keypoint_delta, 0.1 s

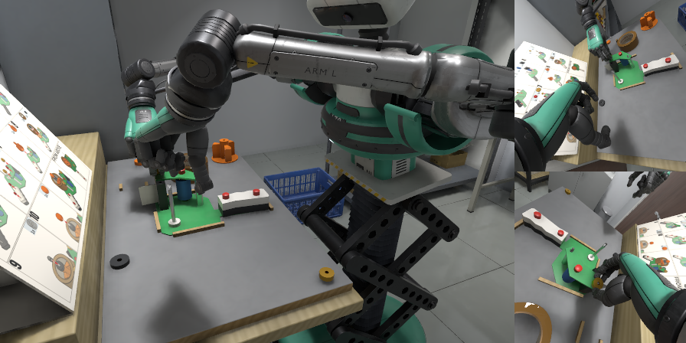R -235 327 710, 0 100 1, 27 1 -96, 17, tips 14 32 124, 24 64 125, 6 64 125, -10 40 63, -21 40 56. L -105 227 436, -1 100 1, 67 1 -74, 37, tips 15 -11 113, 15 -83 114, 7 -44 74, -10 -40 66, -21 -39 60. Base. Camera 440, 0 43 90, 100 1 0

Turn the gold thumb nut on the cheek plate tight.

R502499501513501484486500512t503518494i499491497m500490496r500500498l500500498 L500500499497501504503501497t499500500i500500500m500500500r500500500l501500500 B500500500
